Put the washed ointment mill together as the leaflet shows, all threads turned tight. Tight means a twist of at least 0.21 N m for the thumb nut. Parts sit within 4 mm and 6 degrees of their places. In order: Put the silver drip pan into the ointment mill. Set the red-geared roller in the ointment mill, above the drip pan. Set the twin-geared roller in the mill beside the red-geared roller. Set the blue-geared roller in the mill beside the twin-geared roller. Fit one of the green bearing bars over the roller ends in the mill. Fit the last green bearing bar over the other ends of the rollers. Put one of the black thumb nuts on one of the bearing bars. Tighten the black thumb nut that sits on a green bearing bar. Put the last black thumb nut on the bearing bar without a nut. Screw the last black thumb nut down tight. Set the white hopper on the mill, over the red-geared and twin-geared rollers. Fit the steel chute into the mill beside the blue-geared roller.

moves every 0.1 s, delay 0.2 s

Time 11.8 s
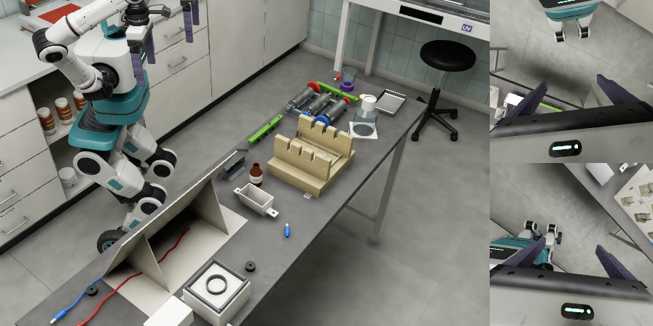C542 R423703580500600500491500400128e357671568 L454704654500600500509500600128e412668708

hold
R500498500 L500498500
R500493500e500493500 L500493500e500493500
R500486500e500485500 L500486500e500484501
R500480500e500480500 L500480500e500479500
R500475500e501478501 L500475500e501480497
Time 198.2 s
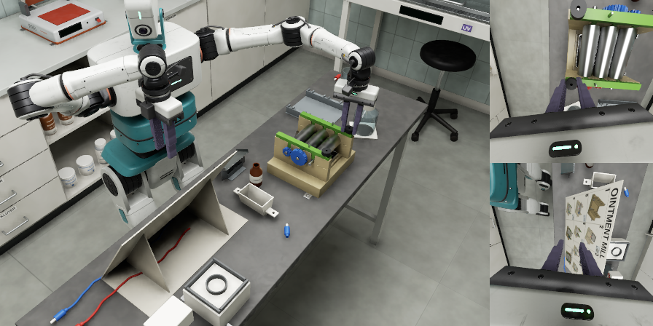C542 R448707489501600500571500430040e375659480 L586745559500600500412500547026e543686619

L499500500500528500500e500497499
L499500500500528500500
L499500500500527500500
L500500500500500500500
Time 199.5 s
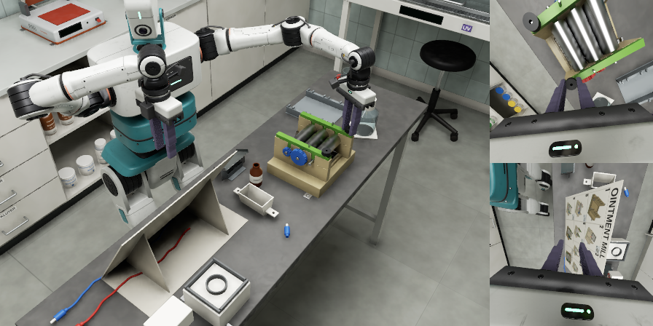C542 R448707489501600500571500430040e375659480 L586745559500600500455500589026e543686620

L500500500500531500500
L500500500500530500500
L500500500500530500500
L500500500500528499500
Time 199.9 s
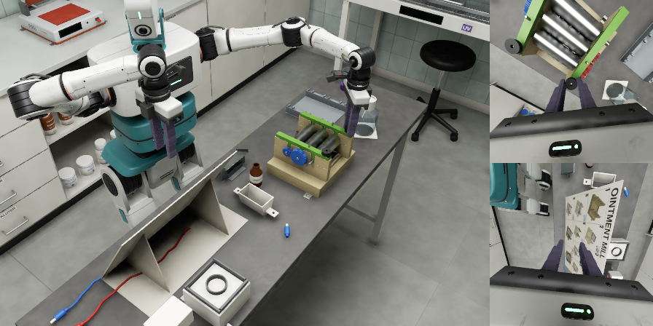C542 R448707489501600500571500430040e375659480 L587745559500600500497500600029e543687620

L500500500500518499500
hold
hold
L500500500500500500513
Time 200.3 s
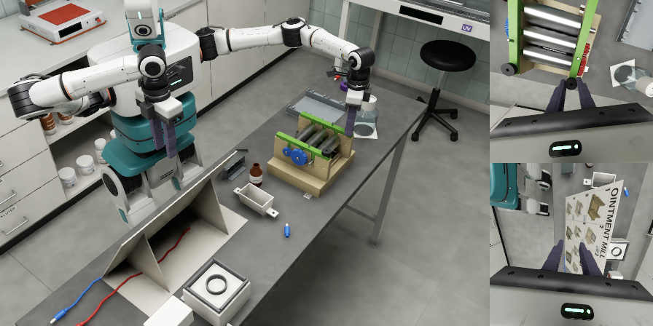C542 R448707489501600500571500430040e375659480 L586745559501600500528500596027e543687620

hold
hold
hold
hold
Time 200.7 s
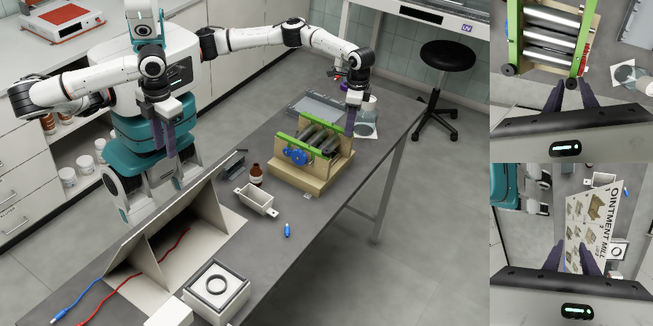C542 R448707489501600500571500430040e375659480 L587745559501600500528500596040e543687620

hold
L498493499500499500500
L495485497500496500540
L486482491500487500540
L478484486500478501540
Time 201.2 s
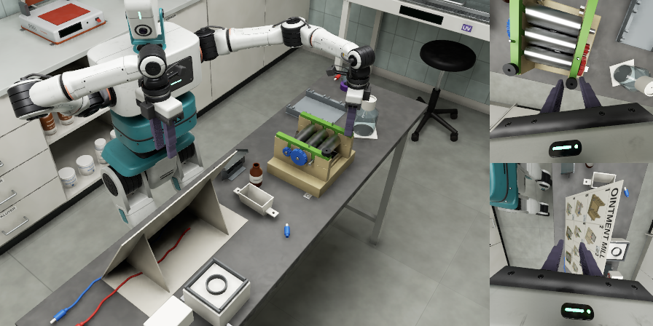C542 R448707489501600500571500430040e375659480 L586743558501600500527500596040e543687620

L474489484500471501540e497489496
L473493483500466500540
L473497483500463500526
L475499484500461501500
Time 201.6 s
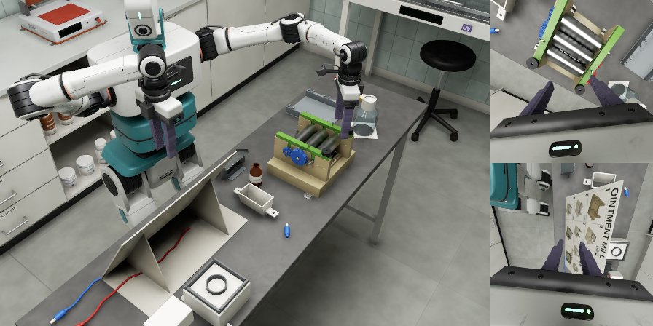C542 R448707489501600500571500430040e375659480 L576737552500600500492500600102e542683618

L476500485499461501500
L477501486499461500500
L478501486500461500500
L479501486500460501500
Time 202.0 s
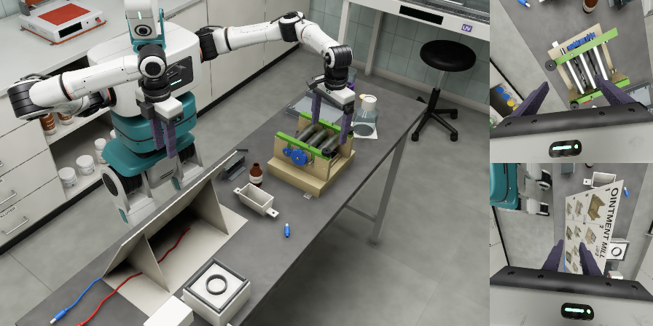C542 R448707489501600500571500430040e375659480 L565737546501600500438500579118e541681616

L479501487499460501500e497493493
L479500487500460500500
L480500487500460500500
L480501487500460500500
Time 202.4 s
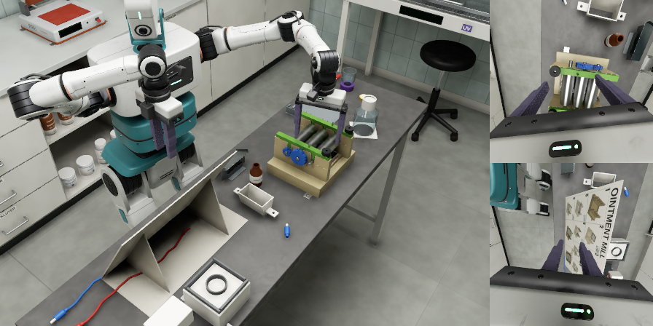C542 R448707489501600500571500430040e375659480 L556737540500600500405500530118e540679613

L480501488499460501500
L480501488499460501500
L480501488500460500500
L480500487500460500500e493491488
